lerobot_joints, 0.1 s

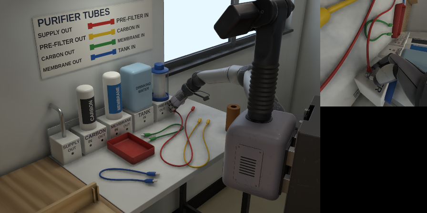R joints 112 67 38 56 -21 -46 -134, 558 -494 41, 55 -34 -77, 28 94 -21, 2, tips 16 29 103, 14 50 106, 5 38 53, -9 37 46. Torso joints 744. Base. Camera -151 869 767, 45 -79 -42, -87 -49 -1
{"j1.pos": 112.0, "j2.pos": 66.9, "j3.pos": 37.7, "j4.pos": 56.1, "j5.pos": -21.5, "j6.pos": -45.7, "j7.pos": -133.7, "grip.pos": 2, "thumb_x.pos": 16.0, "thumb_y.pos": 29.4, "thumb_z.pos": 103.2, "index_x.pos": 13.7, "index_y.pos": 49.6, "index_z.pos": 105.9, "middle_x.pos": 5.3, "middle_y.pos": 37.6, "middle_z.pos": 52.8, "ring_x.pos": -8.7, "ring_y.pos": 36.5, "ring_z.pos": 46.4, "t1.pos": 744.4, "forward.pos": 0.0, "left.pos": 0.0, "turn_left.pos": 0.0}

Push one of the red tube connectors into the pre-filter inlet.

{"j1.pos": 114.3, "j2.pos": 68.6, "j3.pos": 36.6, "j4.pos": 59.1, "j5.pos": -23.2, "j6.pos": -43.7, "j7.pos": -132.7, "grip.pos": 0, "thumb_x.pos": 16.4, "thumb_y.pos": 57.8, "thumb_z.pos": 88.8, "index_x.pos": 20.5, "index_y.pos": 17.1, "index_z.pos": 86.8, "middle_x.pos": 5.3, "middle_y.pos": 37.7, "middle_z.pos": 52.7, "ring_x.pos": -8.7, "ring_y.pos": 36.0, "ring_z.pos": 47.1, "t1.pos": 744.4, "forward.pos": 0.2, "left.pos": -0.1, "turn_left.pos": 0.0}
